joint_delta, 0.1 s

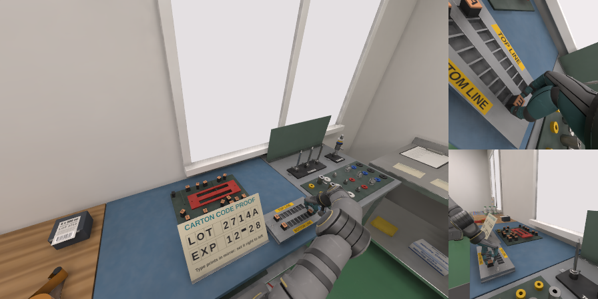R joints 82 62 21 60 12 43 -86, 321 -518 46, -11 -18 -98, 99 0 -11, 9, tips 13 24 104, 13 53 105, 6 38 52. Torso joints 587. Base. Head -26 31. Camera 19 117 743, 77 -38 -52, -45 -90 0

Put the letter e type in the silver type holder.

R500501500498500501500498t500500500m500500501
